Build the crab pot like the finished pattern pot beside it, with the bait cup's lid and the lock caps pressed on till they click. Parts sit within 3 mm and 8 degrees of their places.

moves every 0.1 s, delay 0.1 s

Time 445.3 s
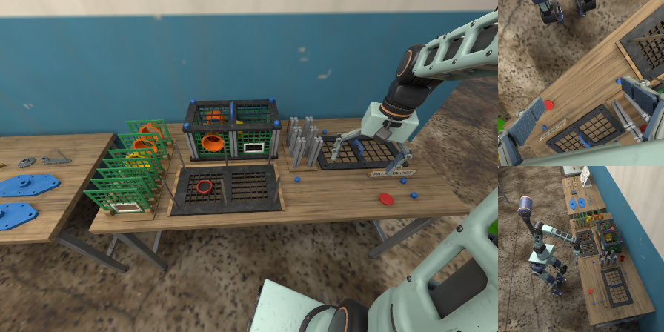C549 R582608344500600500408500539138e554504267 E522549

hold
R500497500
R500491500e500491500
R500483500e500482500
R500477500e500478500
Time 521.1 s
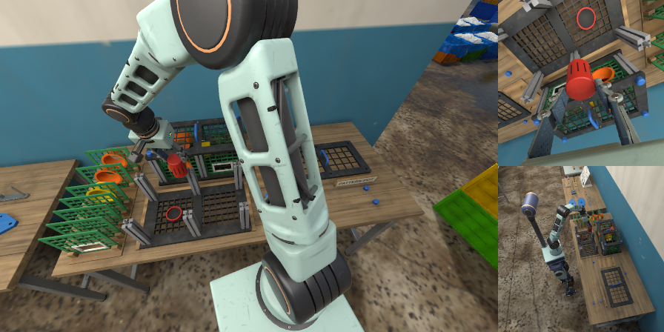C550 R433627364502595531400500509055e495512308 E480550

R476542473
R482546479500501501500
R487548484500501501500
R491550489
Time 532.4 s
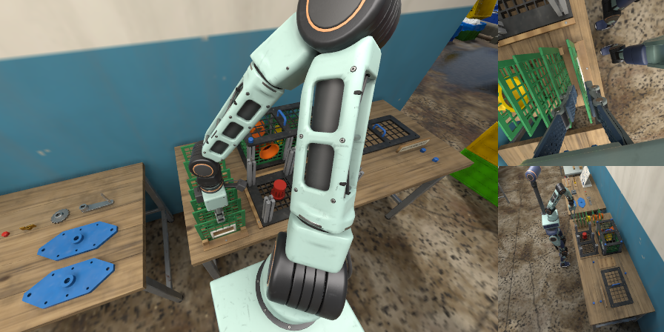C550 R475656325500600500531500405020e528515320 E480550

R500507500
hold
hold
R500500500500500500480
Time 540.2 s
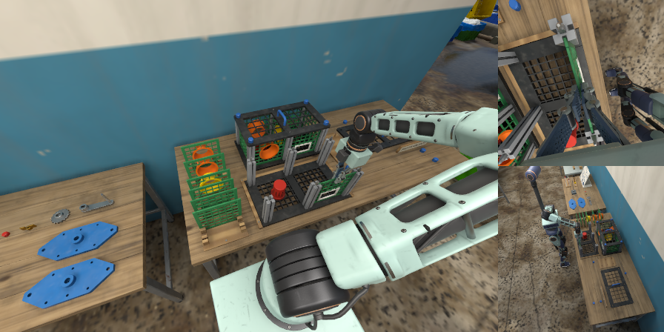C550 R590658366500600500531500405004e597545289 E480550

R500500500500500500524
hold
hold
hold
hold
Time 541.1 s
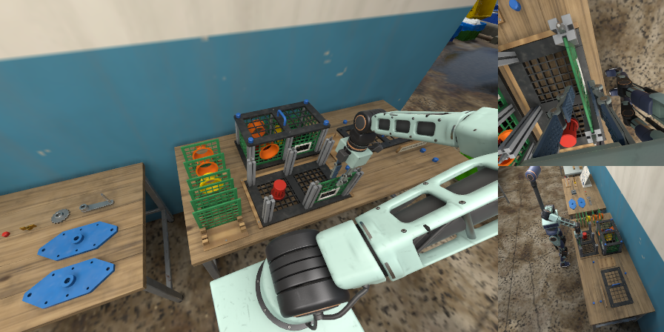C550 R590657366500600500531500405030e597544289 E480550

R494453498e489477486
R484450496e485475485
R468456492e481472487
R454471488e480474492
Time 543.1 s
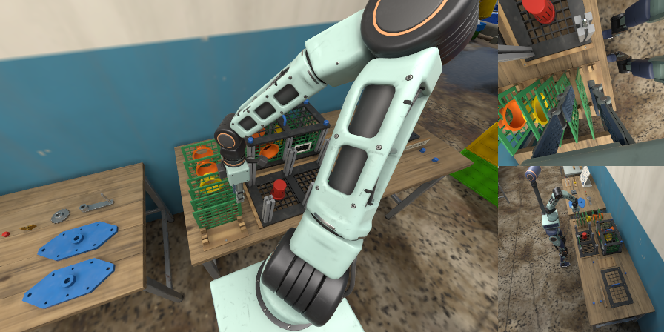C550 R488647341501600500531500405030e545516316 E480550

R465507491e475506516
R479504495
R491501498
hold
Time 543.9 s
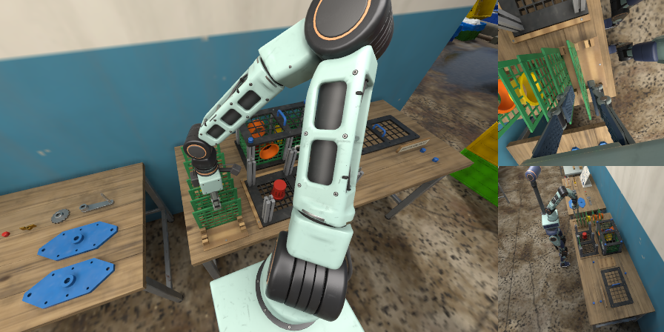C550 R471650337500600500531500405030e533520324 E480550

R500512500
R500518500
R500518501
R500516500
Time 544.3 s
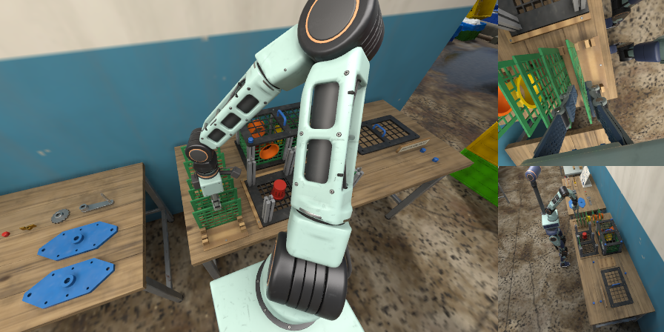C550 R471655337500600500531500405020e531522327 E480550

R500511500
R500506500
R500503500
hold
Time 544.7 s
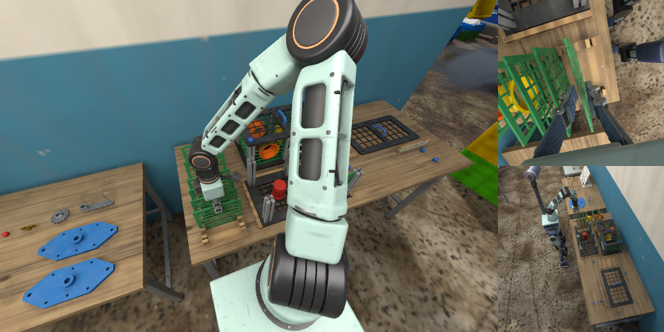C550 R471660337500600500531500405020e529524330 E480550

hold
R500499500500500500480
hold
hold
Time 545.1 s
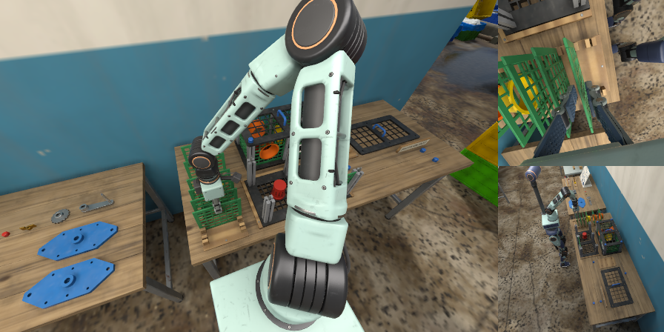C550 R471660337500600500531500405019e529524330 E480550

hold
hold
hold
hold
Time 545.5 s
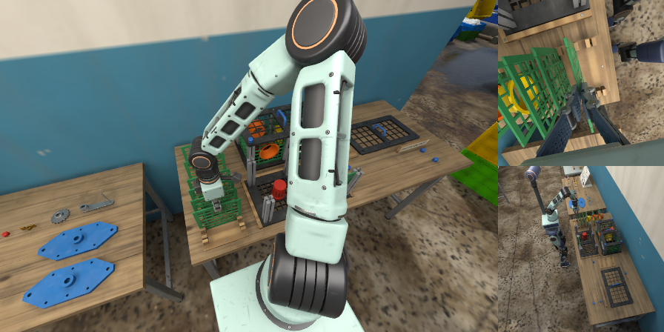C550 R471660337500600500531500405004e529524330 E480550

hold
R500486500
R500471500
R502455501e523480473
R504444503e528479467
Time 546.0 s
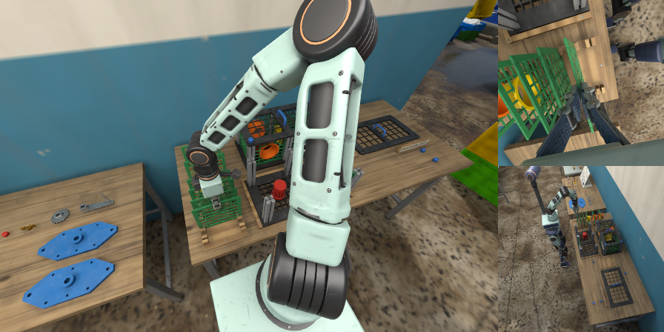C550 R471654337500600500531500405004e531521326 E480550

R509439507e530479463
R514441511e530484464
R521446516e531491469
R529451522
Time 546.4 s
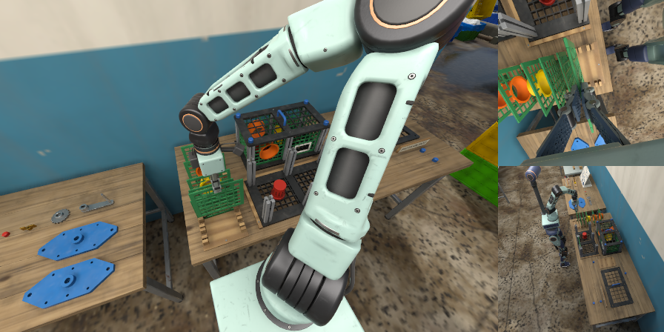C550 R475629340500600501531501405004e543512310 E480550

R537459528
R543468533
R547479536
R550486538
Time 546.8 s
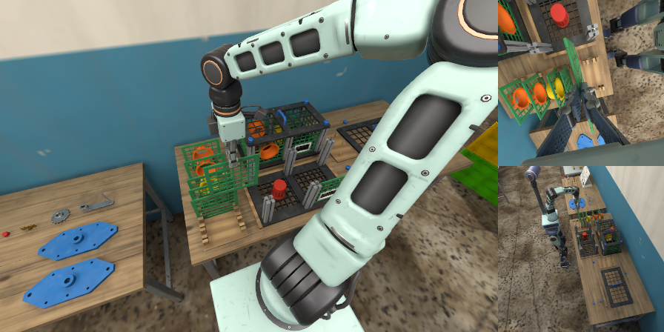C550 R490610351499600500531500405004e557512301 E480550

R551493538
R551498538e523516505
R551500538
R552500539
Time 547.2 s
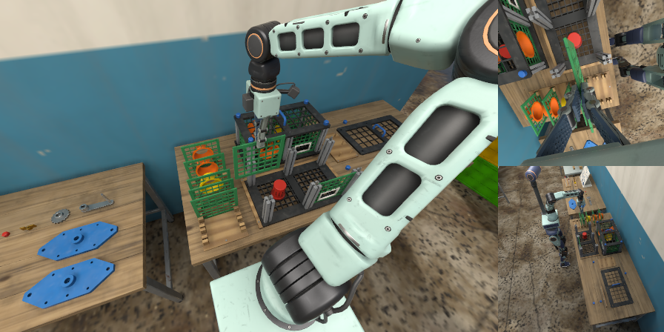C550 R512606367499600500531500405004e567519301 E480550

R552500539
R551500539
R551500539e513520515
R551500538e512522517
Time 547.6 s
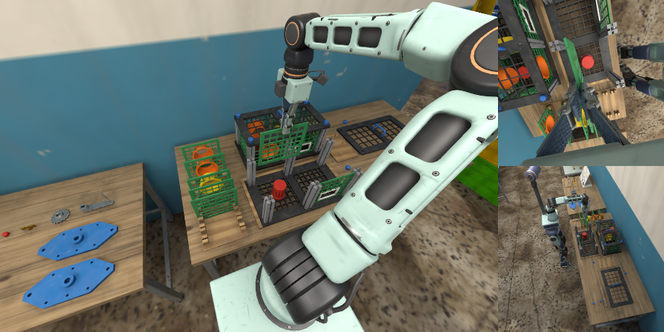C550 R535606384499600500531500405004e574526306 E480550

R551500539e508522519
R550500539e504522521
R550500538e500523524
R546500536e496523525
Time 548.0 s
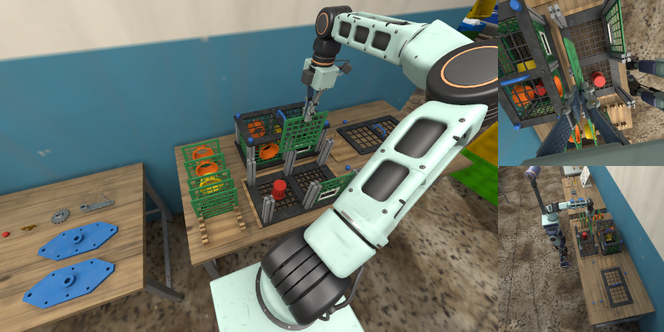C550 R558606400499600500531500405004e578536315 E480550

R537500529
R525500520
R513500510
hold
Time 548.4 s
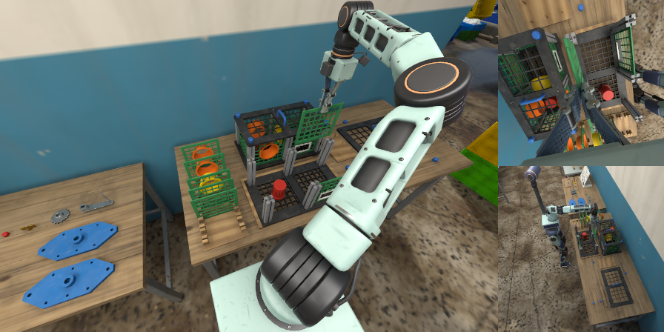C550 R574606412499600500531500405004e576545324 E480550

hold
hold
R499506502
R498513503499500500500
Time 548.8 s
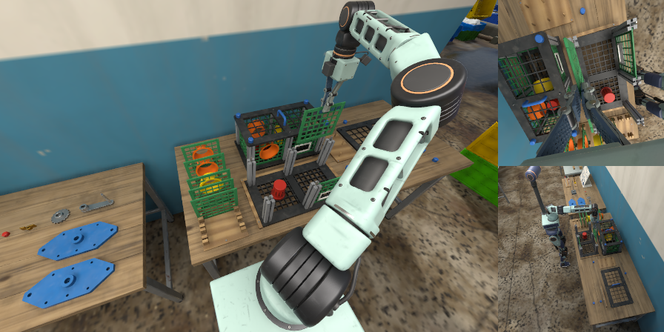C550 R575606413500600500531500405004e576545325 E480550

R498519502
R499521500
R500518499
R500513500
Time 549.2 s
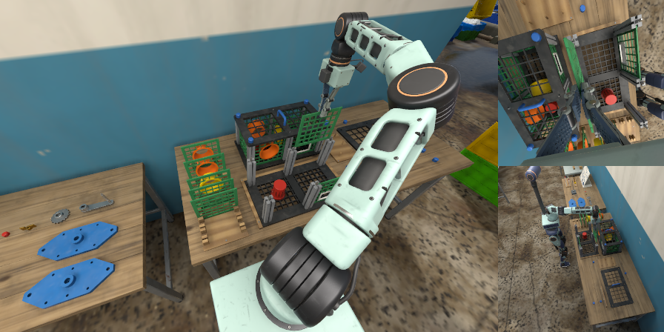C550 R575613413500600499531499405004e577548326 E480550

R500507500
hold
hold
R500500500
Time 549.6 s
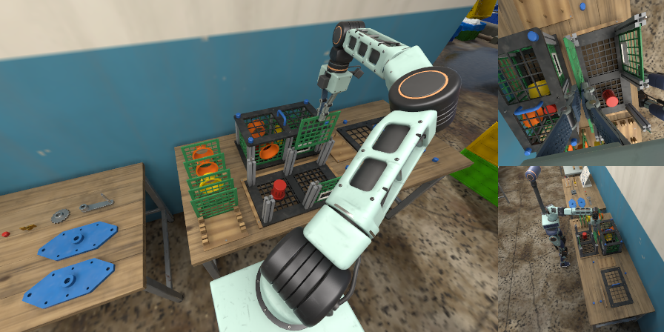C550 R575617413500600499531499405004e578549326 E480550

R500502500
R500514500
R500528500e508512501
R500541500e511518501
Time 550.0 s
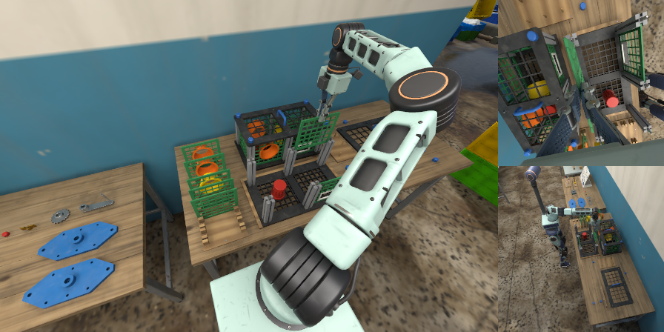C550 R575620413500600499531499405004e578549326 E480550

R500550500e510520501
R500554499501500500500e509520502
R500553499e509522502
R500546500e507521502
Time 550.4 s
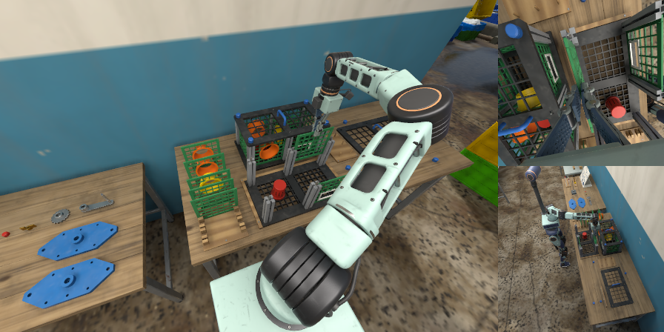C550 R575640413500600500531499405004e582558327 E480550

R500535500e504516503
R499523500
R500513500
R500506500
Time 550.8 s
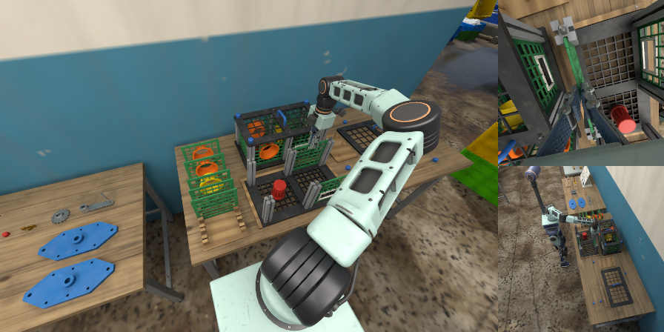C550 R575657413500600500531500405004e584566328 E480550

hold
hold
R500500500500500500524
hold
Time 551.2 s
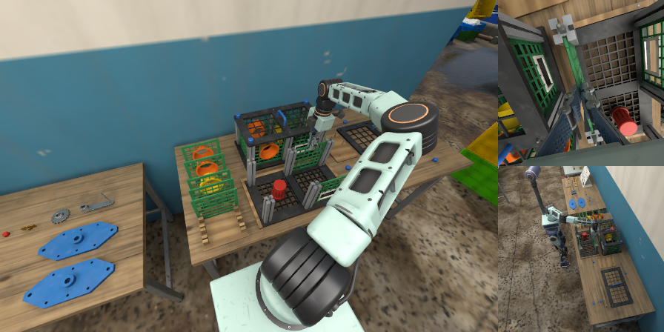C550 R575658413500600500531500405004e584566328 E480550

hold
hold
hold
hold
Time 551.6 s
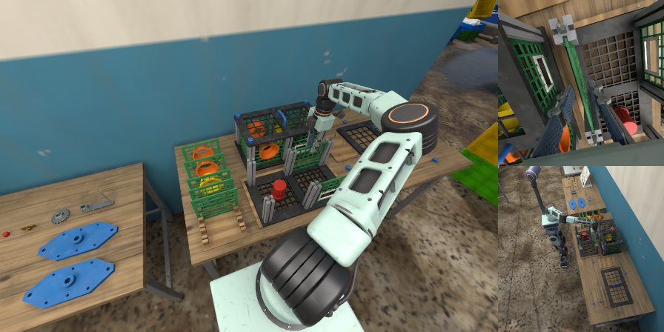C550 R575658413500600500531500405030e584566328 E480550

R500492500
R500478500
R496463497
R488452492e498473489
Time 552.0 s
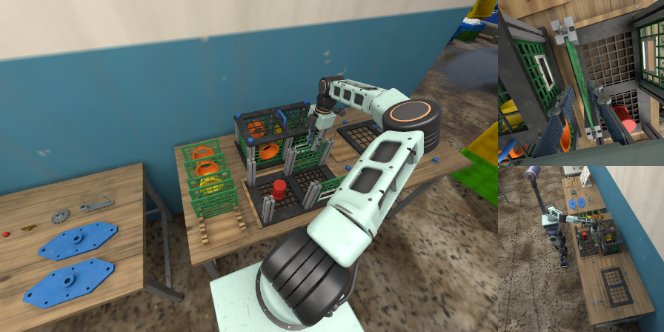C550 R575654413500600500531500405030e584564328 E480550

R474461484e499473486
R457482474e499475485
R448500468e498479488
R445505467e496481491
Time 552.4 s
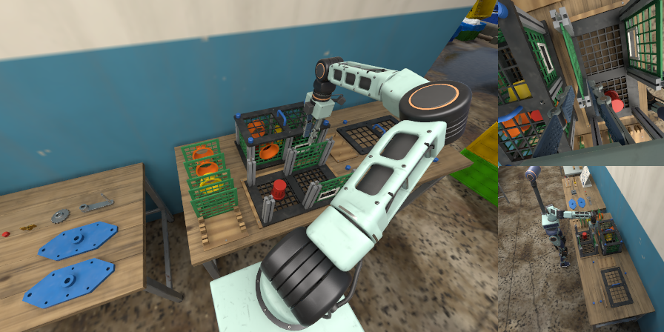C550 R563639406501600501531501405030e583552322 E480550

R444507466e493483495
R444507466e490485498
R444507466e488487501
R445507467e486488504
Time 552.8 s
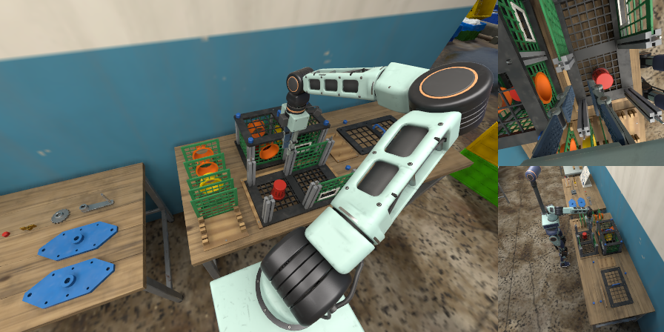C550 R538641392501600501531500405030e580543319 E480550

R445507467e483489507
R444507466e480490510
R444507466e477491512
R445506466e474492514
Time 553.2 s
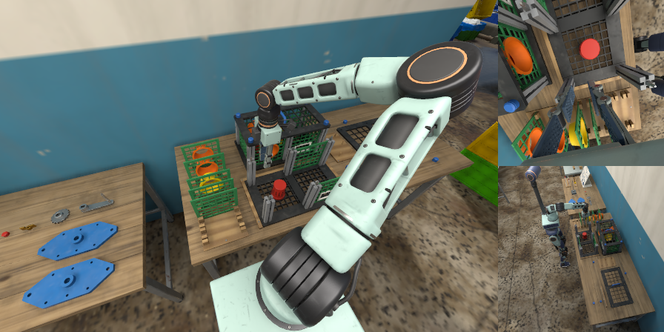C550 R514644377501600501531500405030e572538322 E480550

R445507466e471494516
R445507467e468495517
R446506467e465497517
R447506468e462499517
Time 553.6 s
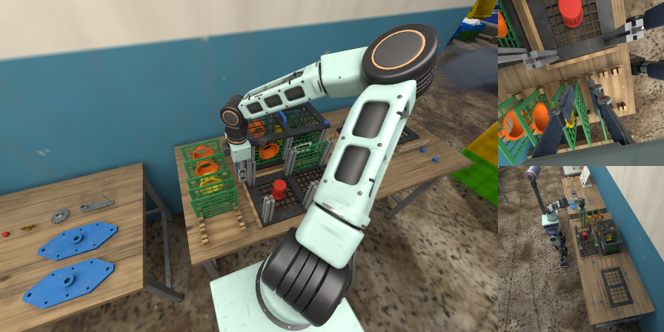C550 R489648362501600500531500405030e558534330 E480550

R454506472e465500515
R466504479500500501500e473501510
R479502487
R491501495
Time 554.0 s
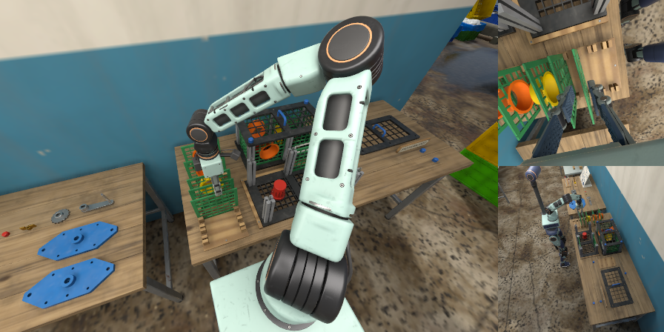C550 R469650350501600500531500405030e543534336 E480550

hold
hold
hold
R501508500500500500490
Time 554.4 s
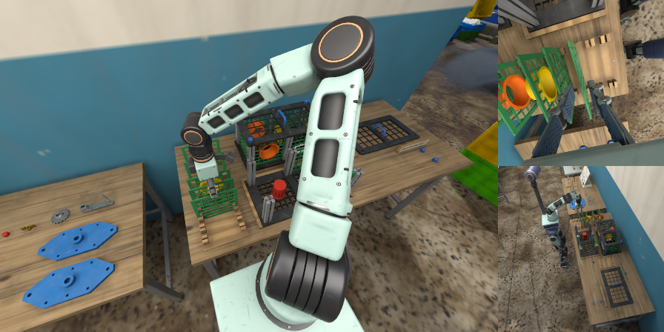C550 R467650349500600500531500405030e541534337 E480550

R501516500
R500519500
R499517500
R500514500
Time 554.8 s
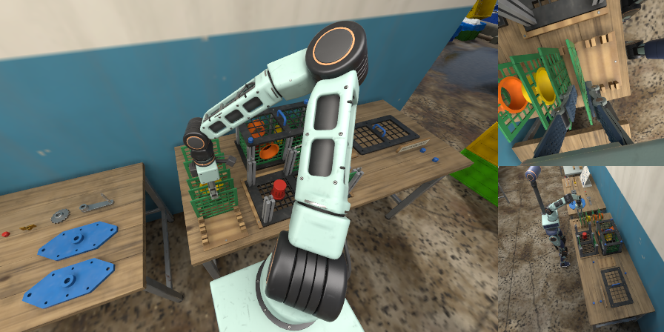C550 R467656349500600500531500405020e539537339 E480550

R500509500
R500504500
hold
hold
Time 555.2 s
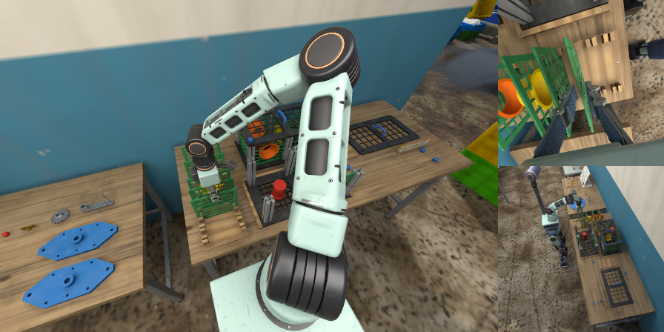C550 R467660349500600500531500405020e538539341 E480550

R500500500500500500480
hold
hold
hold
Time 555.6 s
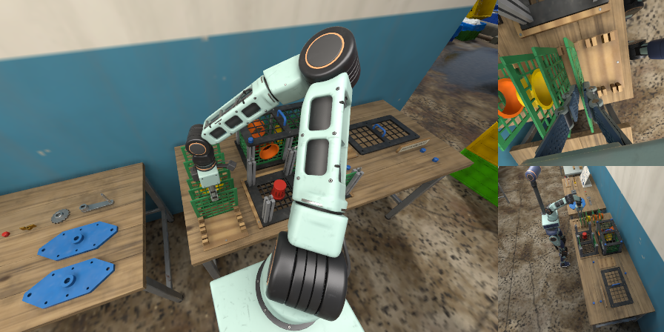C550 R467660349500600500531500405006e538539341 E480550

hold
hold
hold
hold
R500486500e507495495
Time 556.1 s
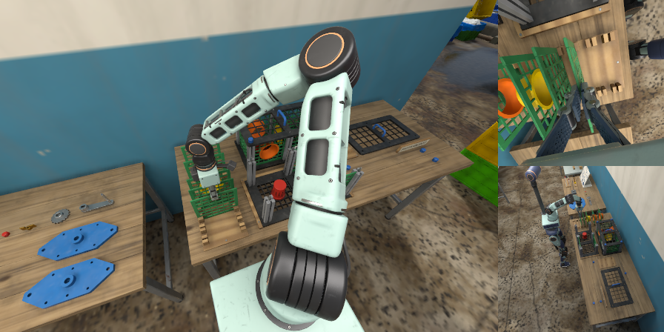C550 R467660349500600500531500405004e538539341 E480550

R501470500e512487488
R503454501500501500500e516479480
R505444502500502500500e519475474
R512441504499504500500e523475470
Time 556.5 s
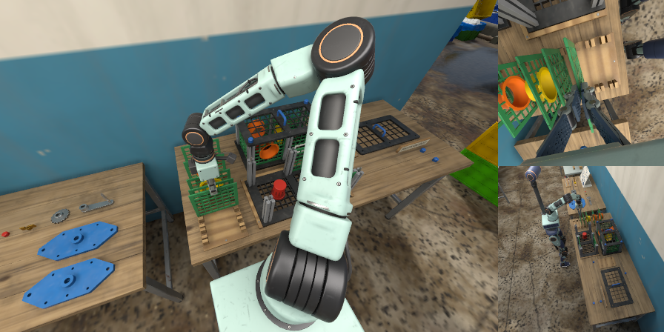C550 R467648349500600501530501405004e542533335 E480550

R520442507499506500500e526478468
R531448511500510500500e529482467
R540455515500513500500e531486465
R549466518499516500500e531491466
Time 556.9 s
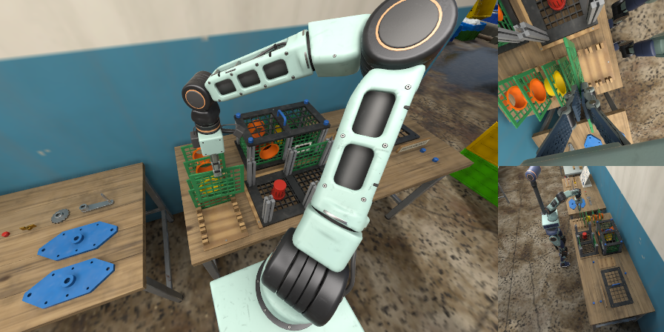C550 R476623352499600501521501402004e554523321 E480550

R554476520499518499500e529495469
R558485522500519499500e526498471
R559492521500519499500e523500475
R561495522500520499500e521502478
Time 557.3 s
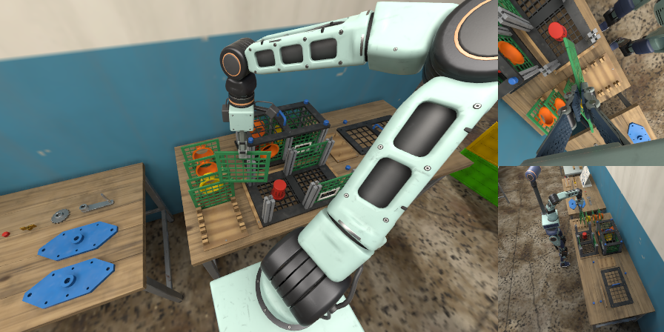C550 R499612360499600500495500400004e566521307 E480550

R560497522500519499500
R561498522500520499500
R561497522500520499500
R561497522501520499500e512506491
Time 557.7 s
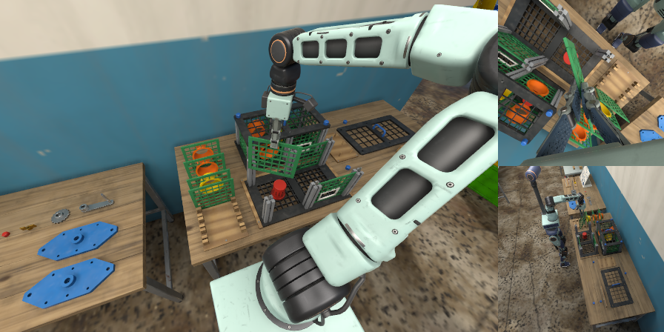C550 R526610369499600500466500406004e574522298 E480550

R560497522501519499500e512508495
R559498521500519499500e509508499
R559497522500520499500e508509503
R560497522500520499500e508510506
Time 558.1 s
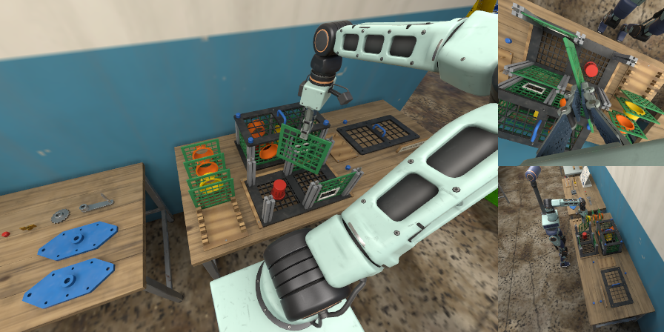C550 R552608378499600500440500420004e579525295 E480550

R560497523501519499500e508512510
R559497523501519499500e507514513
R559497522501519499500e506516516
R557497521501519499500e505518520
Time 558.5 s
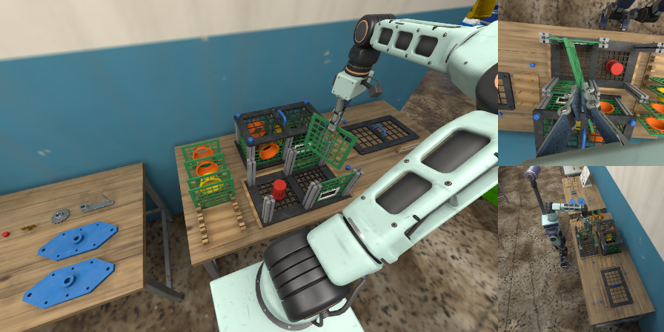C550 R579607387499600500419499442004e583531300 E480550

R555498520500518499500e503520523
R543499517500514499500e500518521
R529499512501510499500e499513516
R514499507501505498500e499506508
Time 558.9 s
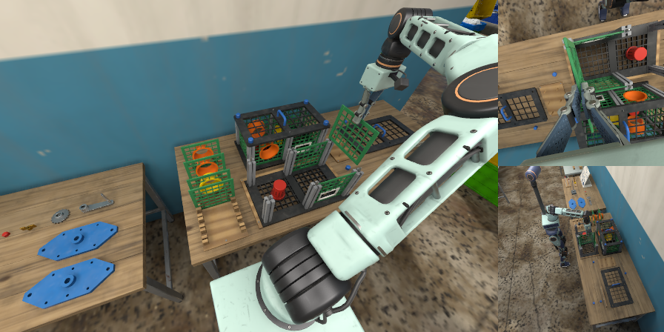C550 R603606395499600500406499465004e585540309 E480550

hold
hold
hold
R500506501
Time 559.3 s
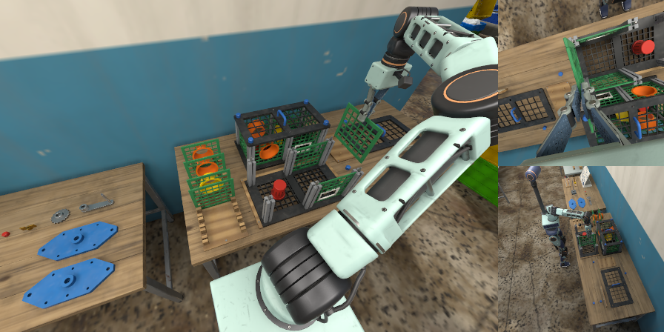C550 R607606397500600501405501469004e585542311 E480550

R500514502
R500519502
R500521501
R500518500
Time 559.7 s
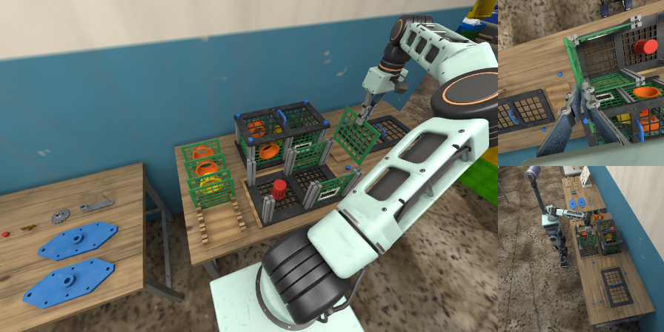C550 R607611397500600500405500469004e586543311 E480550

R500514500
R500508500
hold
hold
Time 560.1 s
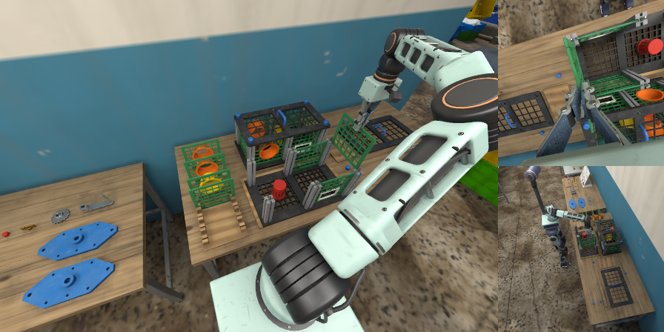C550 R607617397500600500405500469004e587545311 E480550

R499499500
R499501500
R500513500
R500528501
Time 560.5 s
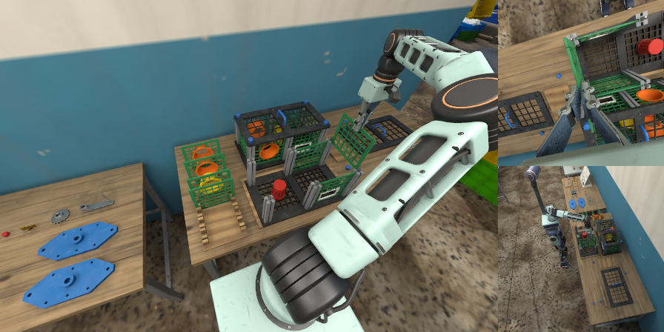C550 R606618397501600500405501469004e587545311 E480550

R500541501e510517501
R500550501e512522502
R500554501
R500553500
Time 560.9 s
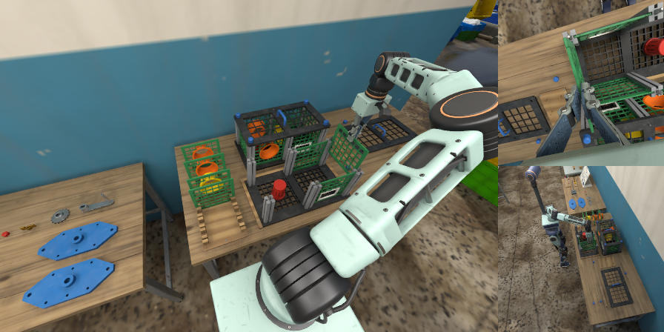C550 R607634397500600500405500469004e591551312 E480550

R500544501
R499535501
R499523501
R500513500e504510501
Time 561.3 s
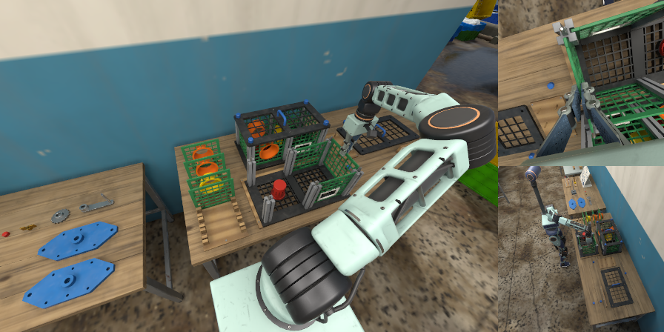C550 R607655398500600500405500469004e593560314 E480550

R500505501e503507501
R500502500
hold
hold
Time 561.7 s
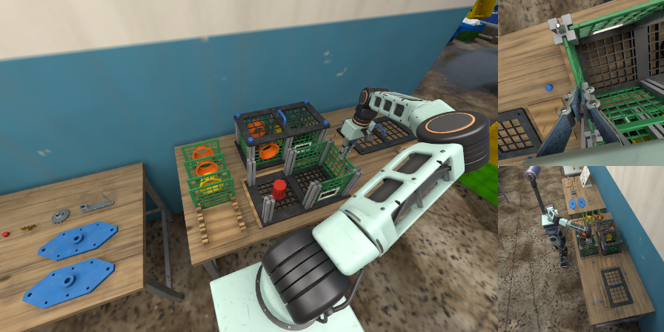C550 R607658398500600500405500469004e594562314 E480550

R500501501500500500524
hold
R500500500
hold
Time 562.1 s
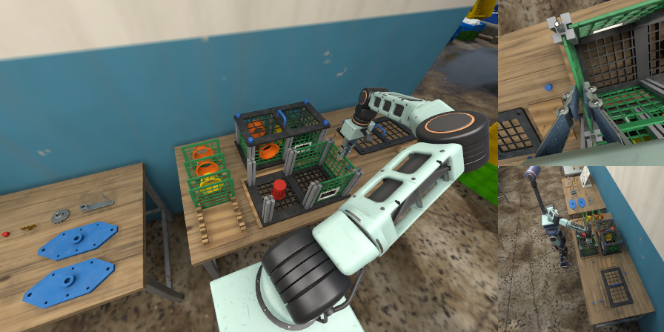C550 R606659398500600500405500469016e594562314 E480550

hold
hold
R500498500
R500487500
